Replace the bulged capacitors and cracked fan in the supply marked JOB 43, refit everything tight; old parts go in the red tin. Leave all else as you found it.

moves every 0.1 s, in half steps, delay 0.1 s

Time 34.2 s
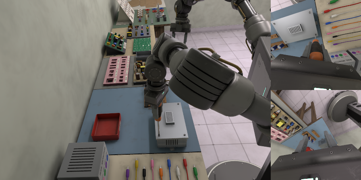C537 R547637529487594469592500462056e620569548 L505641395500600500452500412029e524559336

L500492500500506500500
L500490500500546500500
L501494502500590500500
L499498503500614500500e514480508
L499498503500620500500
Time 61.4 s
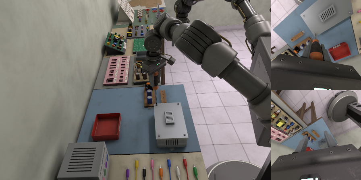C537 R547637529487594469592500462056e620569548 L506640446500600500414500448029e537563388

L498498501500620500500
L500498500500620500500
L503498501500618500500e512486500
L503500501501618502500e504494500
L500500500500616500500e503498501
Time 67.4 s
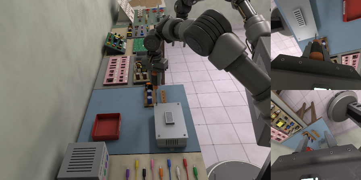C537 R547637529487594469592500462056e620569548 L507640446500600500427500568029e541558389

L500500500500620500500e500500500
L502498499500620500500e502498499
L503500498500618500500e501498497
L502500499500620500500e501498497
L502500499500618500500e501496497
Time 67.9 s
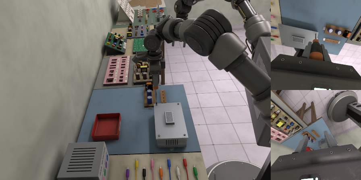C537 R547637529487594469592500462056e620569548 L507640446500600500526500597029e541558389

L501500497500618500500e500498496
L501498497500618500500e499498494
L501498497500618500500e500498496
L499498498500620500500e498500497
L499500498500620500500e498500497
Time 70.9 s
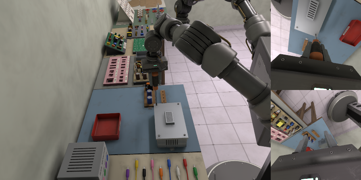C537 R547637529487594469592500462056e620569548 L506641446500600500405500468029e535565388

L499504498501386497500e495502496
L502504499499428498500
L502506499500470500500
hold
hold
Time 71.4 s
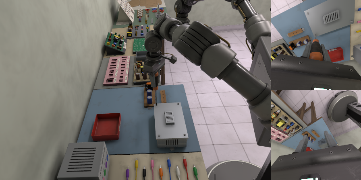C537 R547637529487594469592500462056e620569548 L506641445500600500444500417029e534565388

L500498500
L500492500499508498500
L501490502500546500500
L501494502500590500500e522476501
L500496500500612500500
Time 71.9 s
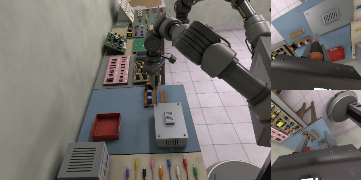C537 R547637530487594469592500462056e620569548 L506640446500600500427501432029e537563388

L500498500500618500500
L501500502500620500500
L501500502500618500500
L500498500501618502500e509490499
L502498499501618502500e501498497
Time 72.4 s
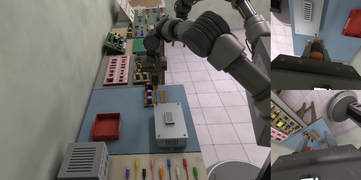C537 R547637530487594469592500462056e620569548 L506640446501600499405501532029e541558389

L502500499500618500500
L502500499500620500500e502496499
L503500501500620500500e497500499
L502500499500620500500e497502499
L502500499500620500500e500500500
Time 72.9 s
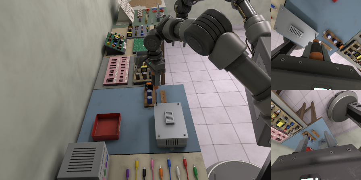C537 R547637529487594469592500462056e620569548 L507640446500600500482500598029e541558389

L502498499500620500500e499498498
L502498499500620500500e499498498
L501500497500620500500e498500497
L501500497500620500500e498498497
L501500497500620500500e500496496
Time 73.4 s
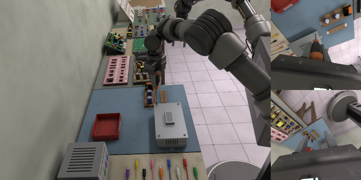C537 R547637529487594469592500462056e620569548 L507640446500600500579500561029e541557388

L499500498500618500500e499500498
L499500498500618500500e498500497
L499498498500620500500e501498497
L499500498500610500500e501498497
L501506497500572500500
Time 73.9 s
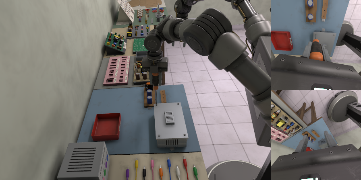C537 R547637529487594469592500462056e620569548 L507640445500600500592500460029e541557388

L502510499500520500500
L500508500500456500500
L501504502500408500500
L501504502502384499500
L500504500502378499500
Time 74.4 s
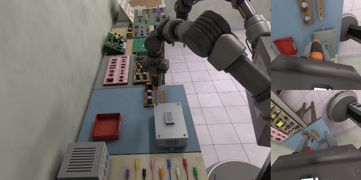C537 R547637529487594469592500462056e620569548 L507641445499600500598501480029e538560388

L500504500502378499500
L498504501502378499500
L498504501500378500500e490518503
L498504501500378500500e498508504
L498504501500378500500e500504504
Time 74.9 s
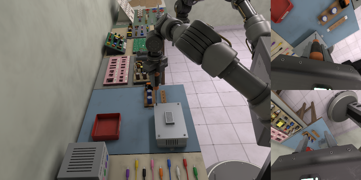C537 R547637529487594469592500462056e620569548 L507641446500600500564500577029e535564388

L498504501500378500500e500504504
L498504501500380500500e500504504
L498504501500378500500e499504503
L497504499500378500500e499504503
L499504498500378500500e498502501
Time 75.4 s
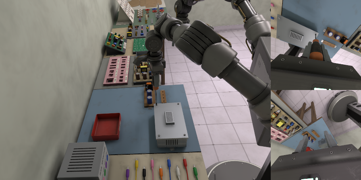C537 R547637529487594469592500462056e620569548 L507641446500600500462500593029e535565389

L499504498500378500500e498502501
L499504498499378498500e498502501
L499504498499378498500e498502501
L499504498499378498500e499502498
L499504498500378500500e496504498
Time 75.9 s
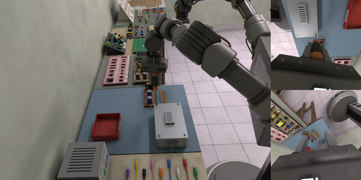C537 R547637529487594469592500462056e620569548 L506641446500600500402500521029e535565389

L501504497500378500500e495504496
L501504497500378500500e495502496
L501504497501388497500
L499504498499426498500
L500504500499468498500
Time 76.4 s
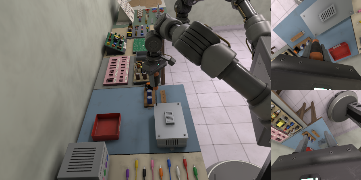C537 R547637529487594469592500462056e620569548 L506641445500600500439500421029e534566388

hold
hold
L502498499e507490496
L502492499500508500500e512484497
L500490500500548500500e516480500
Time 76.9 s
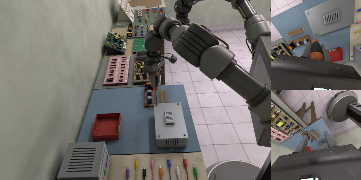C537 R547637529487594469592500462056e620569548 L506641445500600500444500417029e535565388

L501494502500590500500e520478502
L501496502500614500500
L500500500500618500500
L500500500500620500500
L500500500500618500500
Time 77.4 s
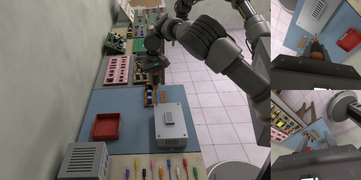C537 R547637530487594469592500462056e620569548 L506640446500600500401500489029e540560389

L503498501500618500500
L503498501500618500500e506492499
L501498502501620502500e497500499
L500500500500620500500e496502498
L502500499500618500500e499500498
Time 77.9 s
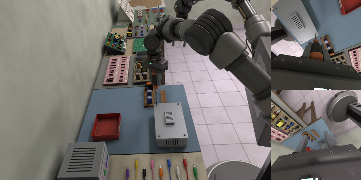C537 R547637529487594469592500462056e620569548 L507640446500600500443500582029e541558389

L502500499500620500500e499498498
L502500499500620500500e501498497
L501500497500620500500e501498497
L501500497500618500500e500498496
L501498497500618500500e500498496
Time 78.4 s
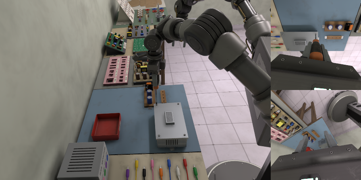C537 R547637529487594469592500462056e620569548 L507640446500600500546500589029e541557388

L502498499500618500500e498500497
L502498499500620500500e498500497
L499500498500620500500e499498498
L499500498500620500500e498498497
L499500498500618500500e498500497
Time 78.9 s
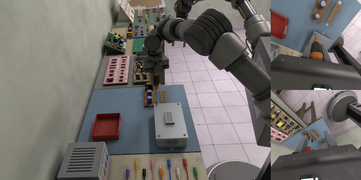C537 R547637529487594469592500462056e620569548 L507640445500600500600500501029e541557388

L499500498500610500500
L499506498500572500500e499502498
L502508499500520500500
L502508499500456500500e478522499
L500504500500408500500
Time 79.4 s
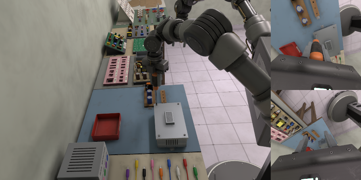C537 R547637529487594469592500462056e620569548 L507641445499600500584501446029e540558388

L500504500502384499500
L500504500502380499500
L500504500502378499500
L500504500502378499500e489516504
L498504501500378500500e498506504
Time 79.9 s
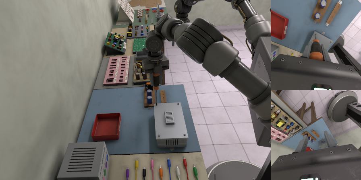C537 R547637529487594469592500462056e620569548 L507641446499600500590501543029e535564388

L499504503500378500500e500504504
L498504501500378500500e500504504
L498504501500378500500e500504504
L498504501500378500500e501502502
L498504501500378500500e499502503
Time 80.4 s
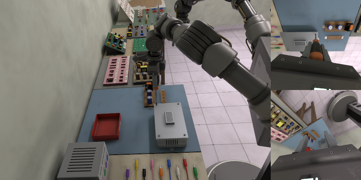C537 R547637529487594469592500462056e620569548 L507641446500600500505500600029e535565389

L497504499500378500500e498504501
L497504499500378500500e500502500
L499504498500378500500e499502498
L499504498500378500500e497504499
L499504498499378498500e497506499
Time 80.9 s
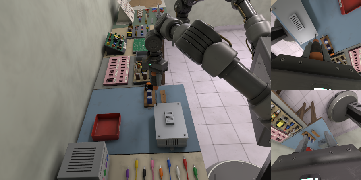C537 R547637529487594469592500462056e620569548 L507641446500600500414500551029e535565389

L499504498501378497500e496504500
L499504498499378498500e498502497
L501504497500378500500e496500498
L501504497500380500500e495502496
L501504497499386498500e495506496
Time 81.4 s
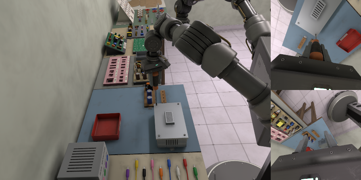C537 R547637529487594469592500462056e620569548 L506641446500600500415500448029e535565388

L499504498501428497500
L500504500499470498500
L502504499500492500500
hold
hold
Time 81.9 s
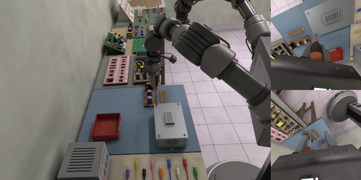C537 R547637530487594469592500462056e620569548 L506641445500600500444500417029e534565388

L500498500
L500492500499506498500
L500490500499544498500
L501494502500584500500
L500498500501604502500
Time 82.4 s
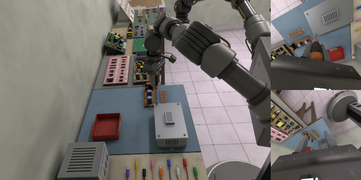C537 R547637530487594469592500462056e620569548 L506640446501600500428500431029e536564389

L500500500500608500500e521474497
L500498500500608500500
L501498502500610500500
L503500501500610500500
L502500499500610500500e507492500
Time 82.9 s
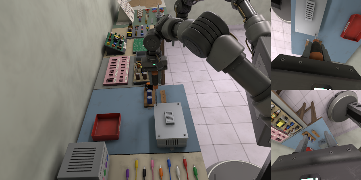C537 R547637529487594469592500462056e620569548 L506640446500600500402500522029e541558389

L500500500500608500500e499500498
L500498500500610500500
L502500499500610500500e502498499
L503498501500610500500e499502498
L502500499500608500500e496502498
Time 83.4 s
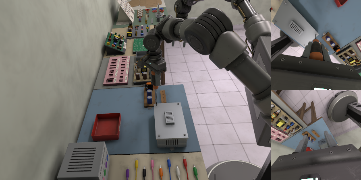C537 R547637529487594469592500462056e620569548 L507640446500600499465501594029e541558389

L501500497500610500500e501498497
L501500497500608500500e500498496
L502500499500602500500
L500504500500566500500e496502498
L500510500500518500500
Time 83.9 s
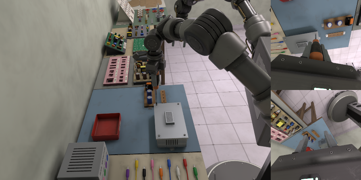C537 R547637529487594469592500462056e620569548 L507640446499600499555501584029e542557389

L500508500502460499500
L500504500500416500500
L500504500500392500500
L498504501500388500500
L497504499502386499500
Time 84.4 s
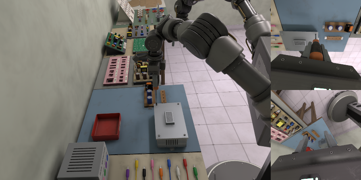C537 R547637530487594469592500462056e620569548 L507641446499600499503501600029e537562389

L497504499502388499500
L499504498502386499500e489512502
L499504498500386500500e498504501
L499504498500388500500e500500500
R500500500 L499504498499388498500e498504501
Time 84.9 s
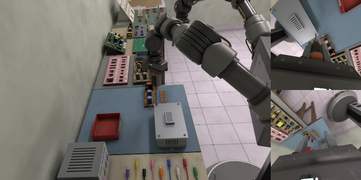C537 R547637529487594469592500462056e620569548 L507641446500600500417500556029e535565389

L499504498499388498500e500502500
L499504498499390498500e500502500
L499504498500386500500e496502498
L501504497500396500500e495504496
L501504497500432500500
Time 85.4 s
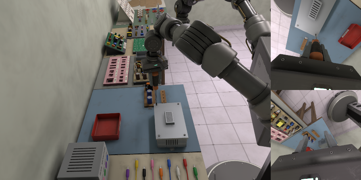C537 R547637529487594469592500462056e620569548 L506641446500600500408500461029e535565388

hold
L500504500499494498500
hold
hold
L500496500
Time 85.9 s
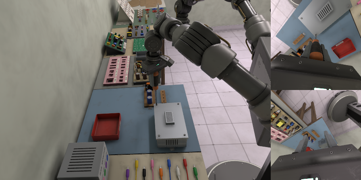C537 R547637529487594469592500462056e620569548 L506641446500600500418500443029e535565389

L502488499
L503484498
L508484498500506500500
L511486498500544500500
L512488500500586500500e520470495
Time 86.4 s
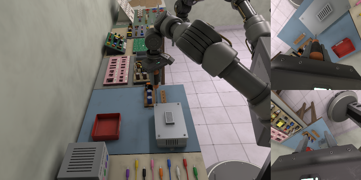C537 R547637529487594469592500462056e620569548 L507638446501600500415500448029e537563388

L514492501500606500500e524464493
L523494500500610500500e523466492
L530496499500610500500e522470490
L531496498500610500500e524470489
L532498500502612499500e526468490
